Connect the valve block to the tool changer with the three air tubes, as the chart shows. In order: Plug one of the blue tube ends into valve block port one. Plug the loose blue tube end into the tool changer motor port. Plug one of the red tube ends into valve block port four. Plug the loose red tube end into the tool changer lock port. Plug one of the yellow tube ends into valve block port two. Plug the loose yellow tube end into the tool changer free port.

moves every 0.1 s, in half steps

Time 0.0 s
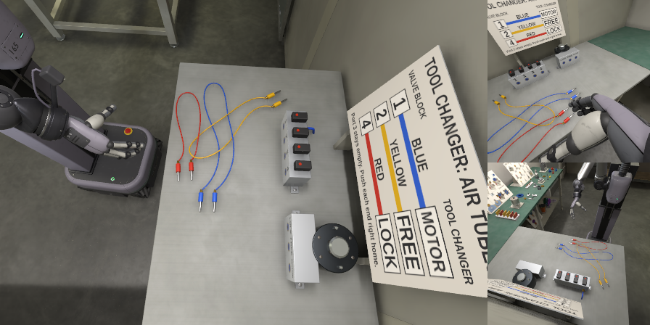C569 R443621316540564566554541427081t513490603i518589604m503590605r489590602e360540335

R499498503
B504499504
B514496514
B527493527
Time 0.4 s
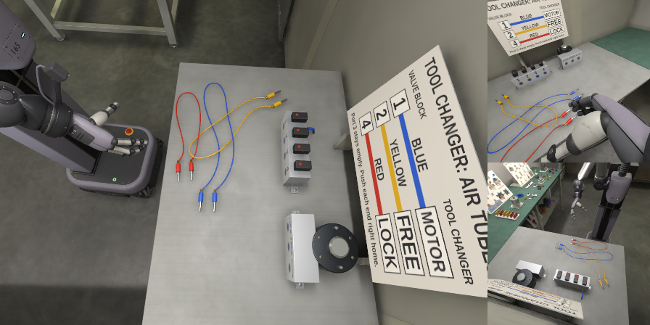C569 R447620318539564567557540428081t513490603i518589604m503590605r489590602e363540335

B540490539
R513506500 B551489549
B558487556
B561487560
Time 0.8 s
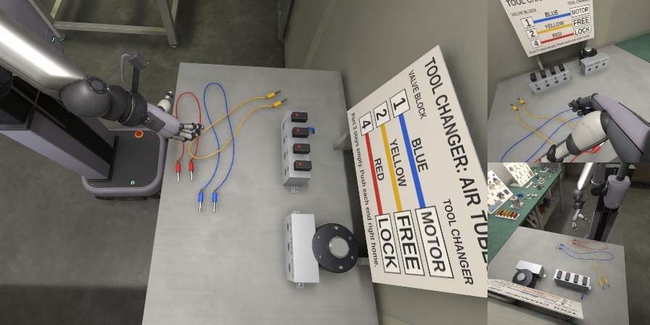C569 R479621329528564572566541437081t513490603i518589604m503590605r489590602e390540334

B560487560
B557488556
B550488549
B540490540
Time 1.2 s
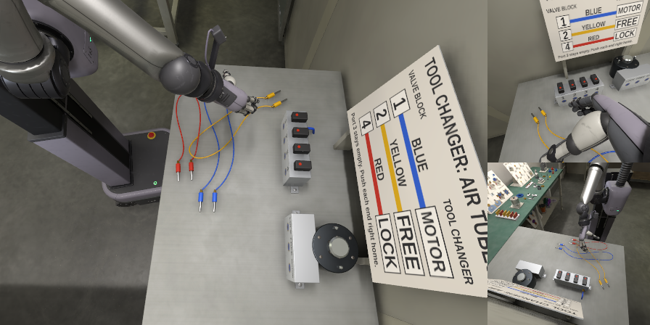C569 R509621347516564575575541449081t513490603i518589604m503590605r489590602e421540337

B527493528
B514497514
hold
hold
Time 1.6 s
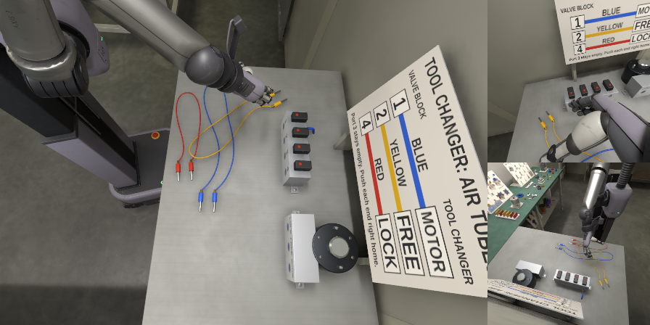C569 R515621352514564576577541451081t513490603i518589604m503590605r489590602e430540339

hold
hold
hold
hold
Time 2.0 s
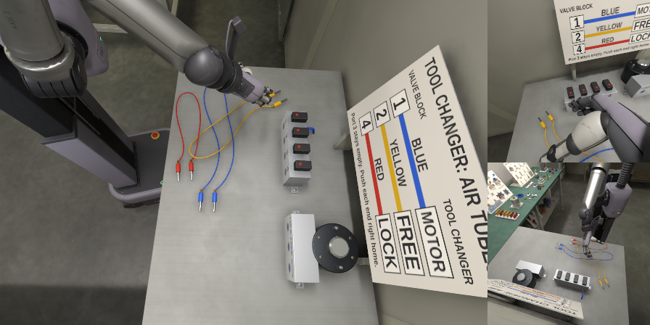C569 R515621351514564576577541451081t513490603i518589604m503590605r489590602e430540339

hold
hold
E488502
E462507
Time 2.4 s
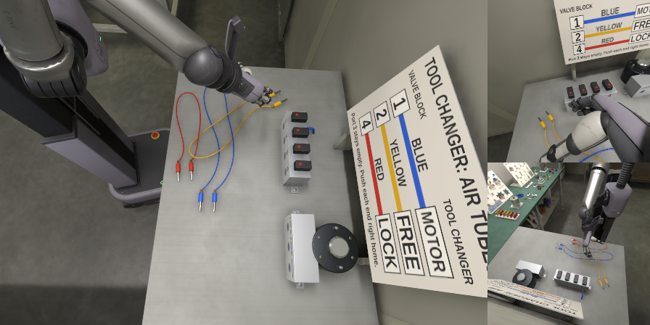C569 R515621351514564576577541451081t513490603i518589604m503590605r489590602e430540339

E428513
E399518
E384520
E389519
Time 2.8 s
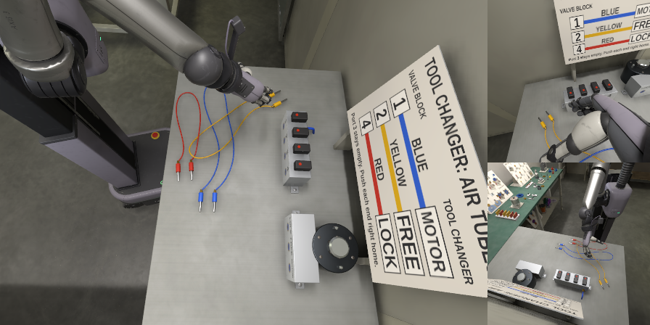C569 R515621351514564576577541451081t513490603i518589604m503590605r489590602e430540339

E413515
E447509
hold
hold
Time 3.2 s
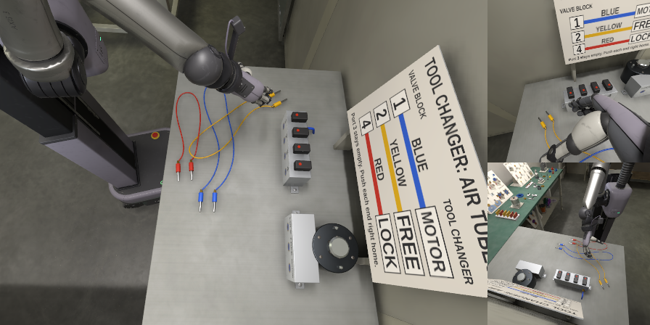C569 R515621351514564576577541451081t513490603i518589604m503590605r489590602e430540339

hold
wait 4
Ri499500500m500492500r500497501
Ri497500500m500471494r500480499
Ri496500500m501454476r501451484
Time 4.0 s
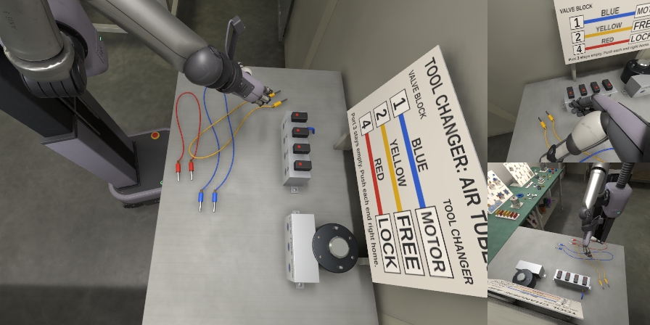C569 R515621351514564576577541451081t513490603i517589604m503584605r489588603e430540339

Ri496500500m502459464r502450462
Rm502477468r502468458
hold
hold
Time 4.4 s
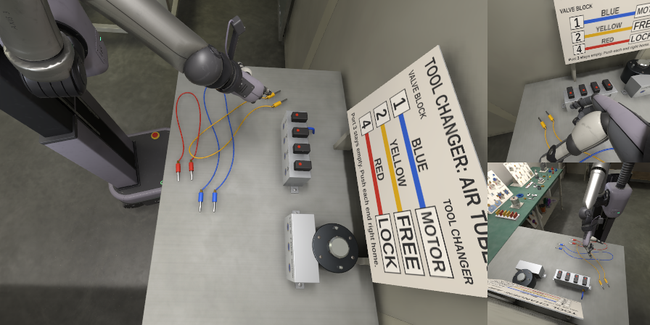C569 R515621351514564576577541451061t513489603i513589604m505537567r491533561e430540339

Rm500500495r500500495
R497502497500502500500t500505501i500490501r500501496
R496516483498510501500t500512501i500484501
R490534461495520504500t500513501i500485501
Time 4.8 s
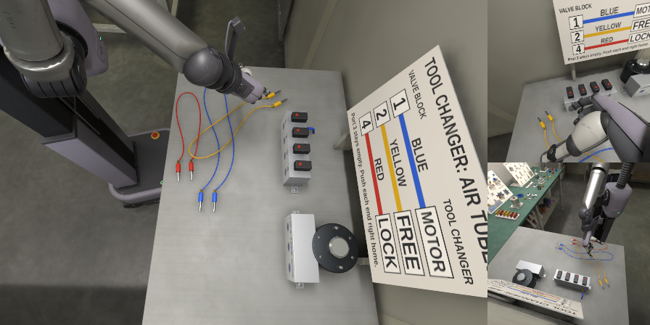C569 R515621351515564575577541450050t513495604i513579605m505537563r491534556e430540339

R486556434494534505500t500512500i500487500
R481570416491544505500t500512500i500487500
R480568420491544505500t500512500i500488500
R478558434492540506500t500511500i500495500e502512435
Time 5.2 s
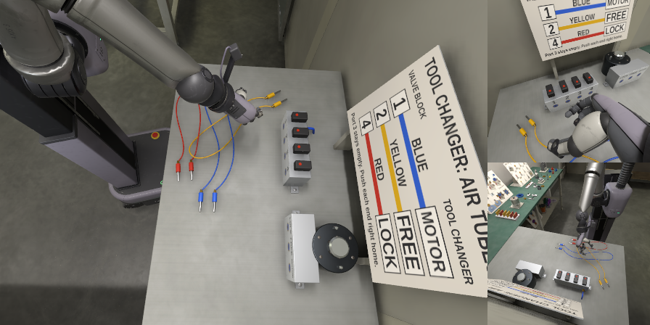C569 R513631339527567569564541435027t513510605i513563605m505537562r491534555e431541330

R474550448493536511500t500510500i500495500e520504520
R478542456492534509500t500499500e538504594
R480540454490540506500t500499500i500498500e549510632
R477544446487552506500t500501500i500499500e553522639
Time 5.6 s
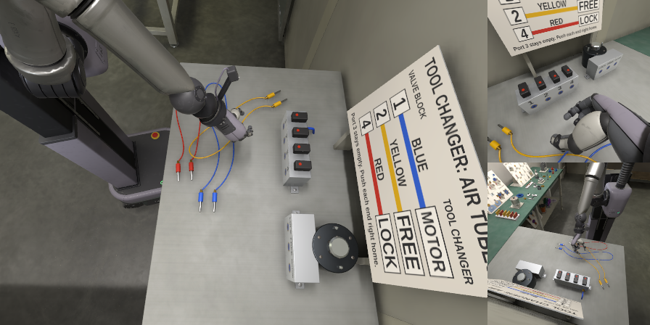C569 R510638331537571560549541423020t513515605i513559605m505537562r491534555e435542337

R471548438485566507500t500509499i500494499m500500499r500500499e552534632
R464548436484576509500t500505500i500499500m501500500r500500501e547540620
R461542441484580509500t500505499i500495499m500500499r501500500e537542602
R457536450483582511500t500499500i500502500m500500501r500500501
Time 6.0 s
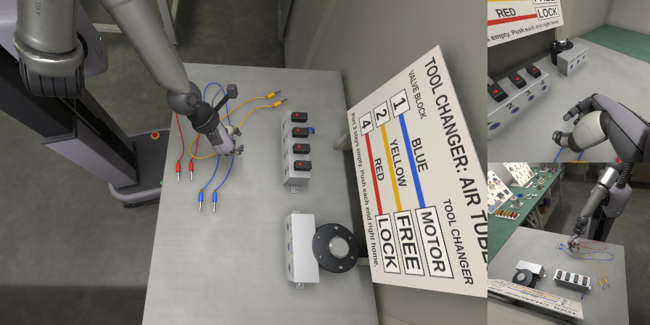C569 R506646320552577538515536408012t513521604i513556605m506537562r492534555e443547356

R457532455483584511500t500499500
R456530461485584513500
R457526465483582511500e522520510
R458524470483582511500e526512481
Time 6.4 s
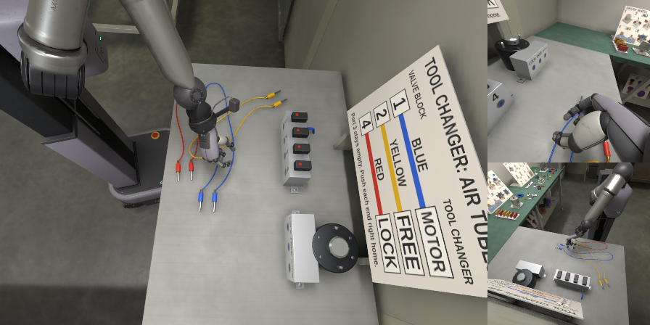C569 R500651312557582507472528408014t513521604i513557605m505537563r491534556e446552363

R460520468482582513500
R463520469482582513500
R464520470483580511500e549524453
R470524473483578511500e554532452
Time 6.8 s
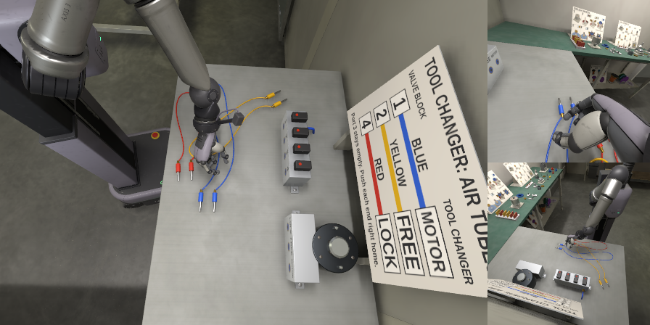C569 R494655306547585476434517427014t513521604i513557605m505537563r491534556e452554358

R474524475485576510500e556536442
R481526477486570512500e555542435
R486526480488566510500e552544425
R491528484489562509500e549548422
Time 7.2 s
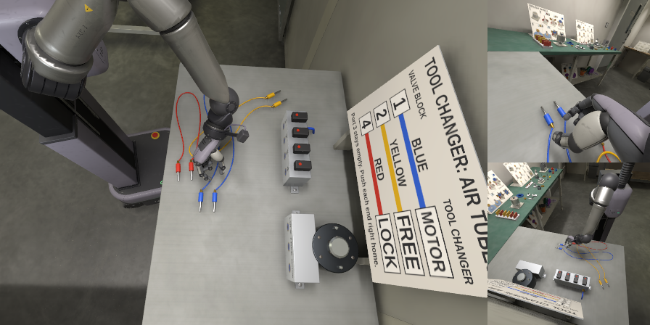C569 R490659302529584455410508457014t513521604i513557605m505537563r491534556e460560349

R497526484489558509500e545552430
R500526487488554508500e541556437
R501524489490548506500e536556441
R502522493492540506500e527548443
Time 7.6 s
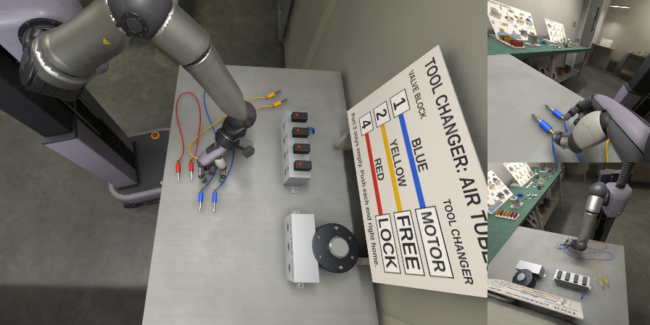C569 R489663299510582444401502486014t513521604i513557605m505537563r491534556e467568338

R502516493494530505500e518538450
hold
R499504498
hold
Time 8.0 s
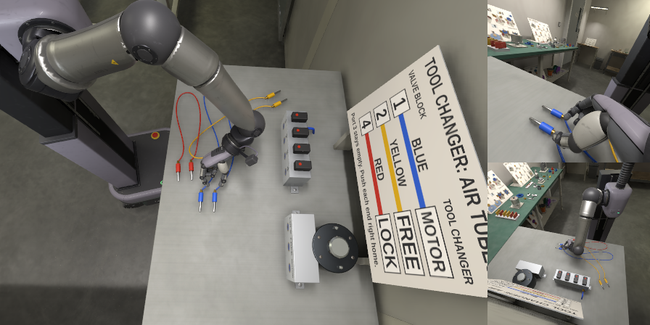C569 R489666298501581441400500498014t513521604i513557605m505537563r491534556e469573332

R498498501500502500500
R498498501
hold
hold
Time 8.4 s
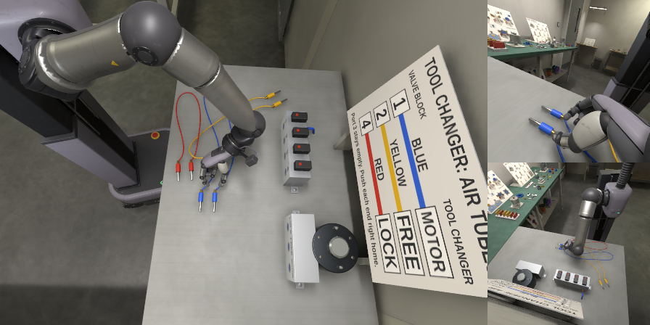C569 R489666298500581441400500499014t513521604i513557605m505537563r491534556e469573332

hold
hold
R497496503
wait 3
R499506493
R500516482502500499500
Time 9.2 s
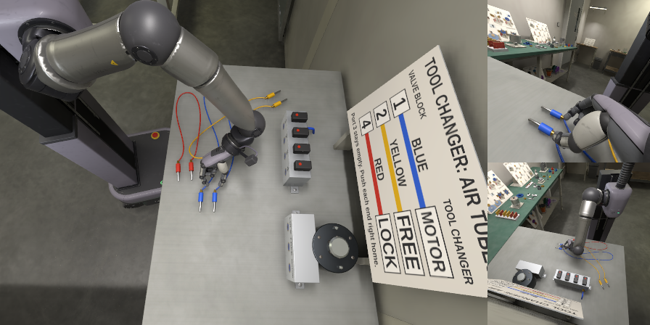C569 R489665298500581441400500499014t513521604i513557605m505537563r491534556e469573332

R499528472
R500536466
R500536469
R499530477
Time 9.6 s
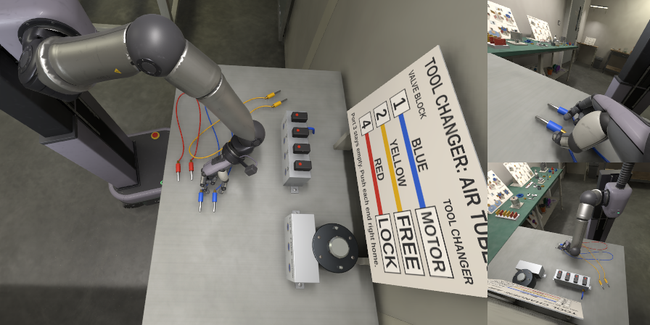C569 R489670293500581442400500499014t513521604i513557605m505537563r491534556e471577329

R498520486
hold
hold
hold
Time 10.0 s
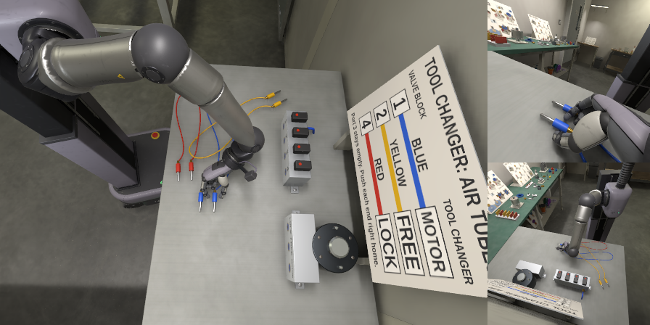C569 R489673291500581442400500499014t513521604i513557605m505537563r491534556e472579328

hold
R498500501t500505500i500497500
R498502501
Ri500496500
R498502501t500504500i500496500
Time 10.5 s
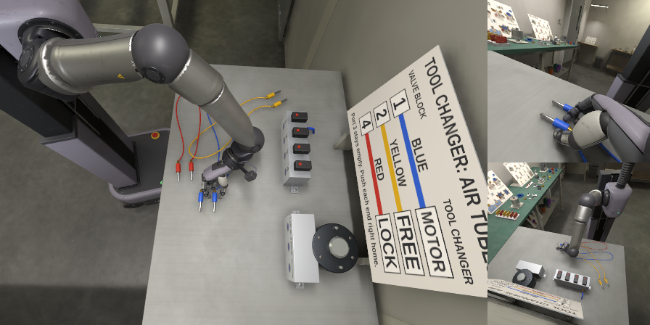C569 R489673291501581442400500499008t514525604i513554605m505537563r491534556e472579328

R498502501t499504500i500496500
Rt499504500i500496500
Rt499504500i500496500
Rt498500500i500495500
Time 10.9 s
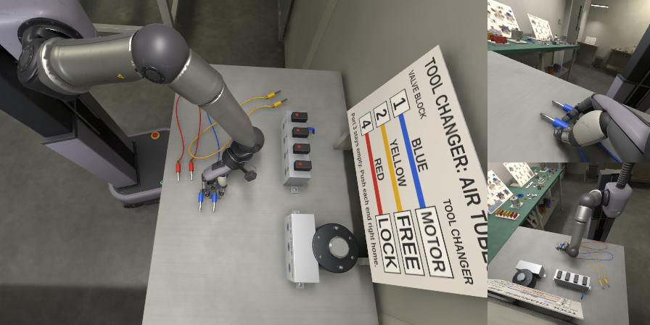C569 R489673291500581442400500499004t514527605i513551606m505537563r491534556e472579328

Rt499507498i501493498m500500499r500500499
R500502500502500499500t500515494i502486494m500500497r500500497
Rt501522491i503481491
Rm500500497
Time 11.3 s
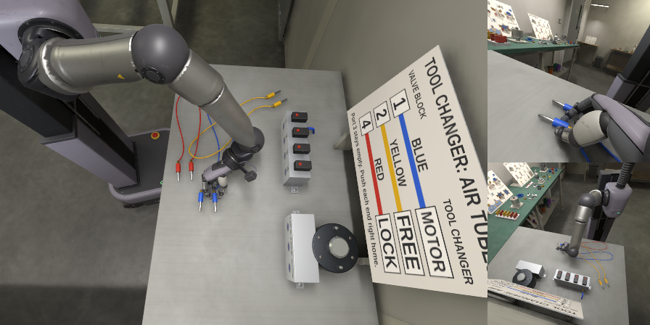C569 R490674291501582442400501499001t514529604i520549605m505537560r491534553e472579328

Ri501481491m500500497r500500498
Rt502519492i494481491r500500498
R497502503t505518493m500500497r500500498
R498498501
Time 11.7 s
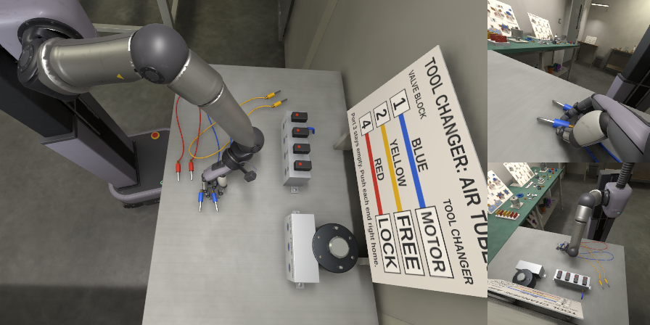C569 R489673291501582442400501499001t513530604i516550606m505537557r491534551e472579328

R500498500m500500497r500500498
hold
hold
Rt505519492m500501498r500501498
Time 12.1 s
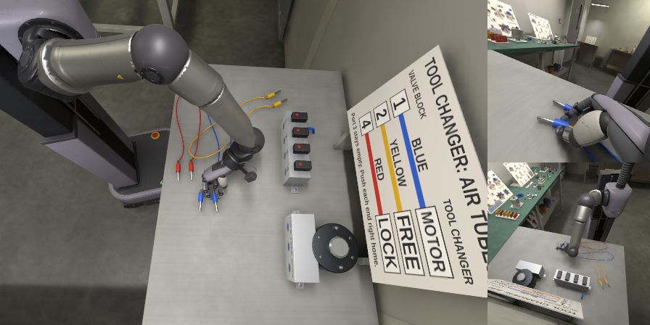C569 R490673291501582442400501499001t513530604i516550605m505537554r491534549e471579328

hold
Rt503511496i499488495m500500499r500500499
Rt500501500i500499500m500499501r500499501
Rt499499500i501501500
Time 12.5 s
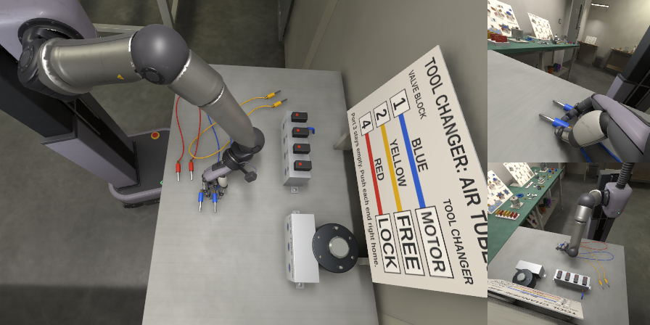C569 R490673291501582442400501499003t514528604i515551606m505537553r491534548e471579328

Rt499498500i501502500
Rt499497500i501503500
Rt500494500i500506500m500500502r500500502
Rt499493500i498505500m500500505r500500504
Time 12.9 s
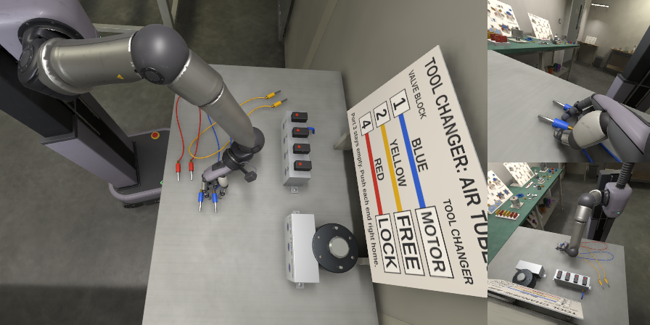C569 R490673291501582442400501499010t513524604i516555606m505537555r491534550e471579328

Rt499493500m500500505r500500505
Rt499497500i497501500m500500505r500500504
Rm500500504
R498494504
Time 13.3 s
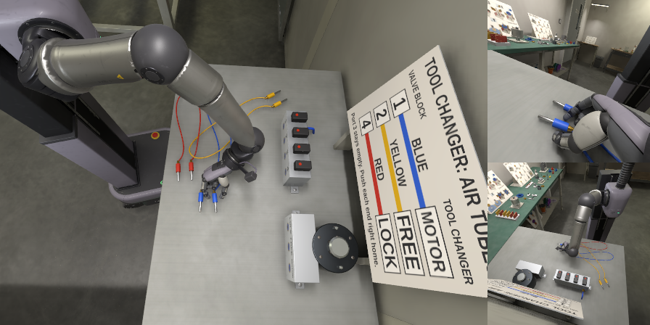C569 R490673291501582442400501499015t513520604i513558606m505536561r491534555e471579328

R497482505r500500501
R496470514
R496460527t500501500
R495460538
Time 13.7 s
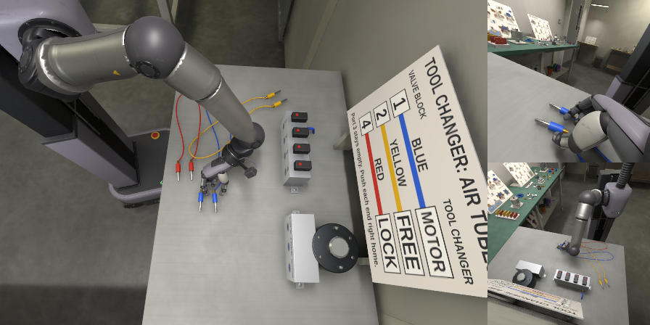C569 R489669293501582442400501499014t512520604i513558606m505536562r491534555e470576328

R498466541
R497474534
R498484523500502503500
hold
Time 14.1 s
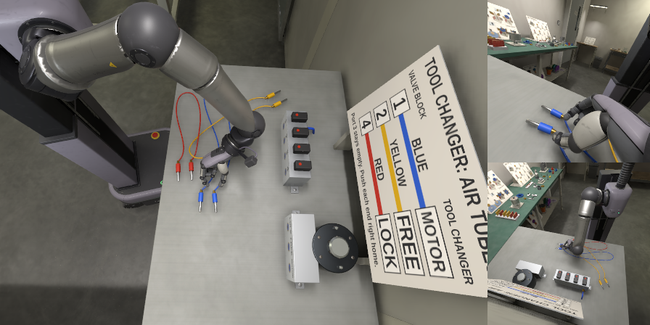C569 R489665298500582442400500500014t513521604i513558606m505536562r491534555e469573331

hold
R498498501500500500500
R498498501
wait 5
R498508491500498500500
R499516480500494500500
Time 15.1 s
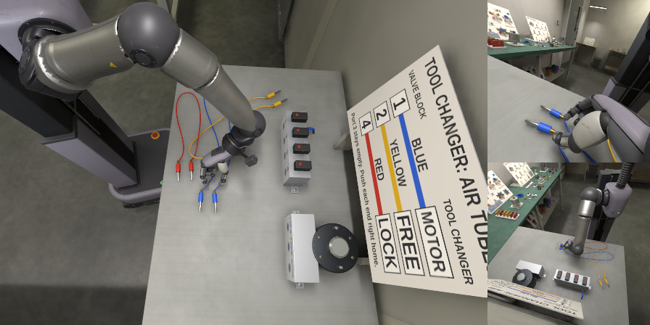C569 R489665298500582442400500500014t513521604i513558606m505536562r491534555e469573331

R500528469500492500500
R500534463500492500500
R498536467500494500500
R499532474
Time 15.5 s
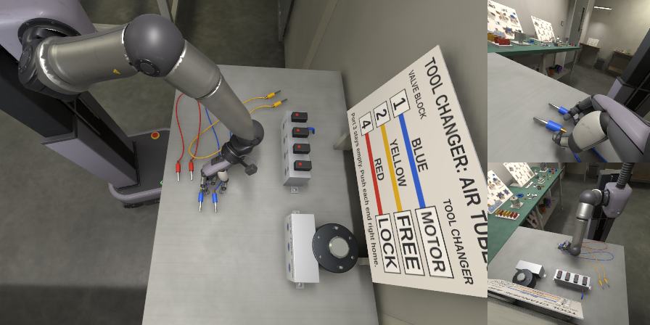C569 R489670293502582443400500496014t513521604i513558606m505536562r491534555e470576329

R498520486
R499510493
hold
hold
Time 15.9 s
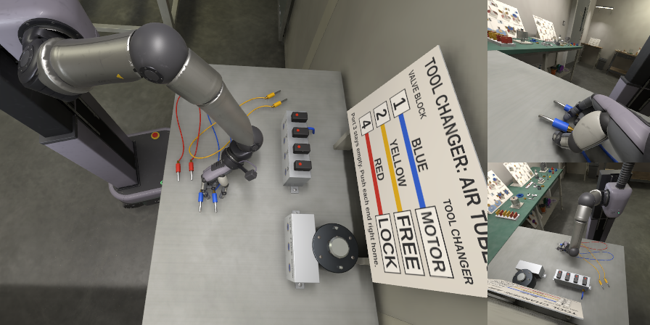C569 R490673291503582443400500495014t513521604i513558606m505536562r491534555e471578328

hold
R498500501t500503500i500494499
R498502501t500504500
Rt500504500i500494500
Rt499504500i500496500
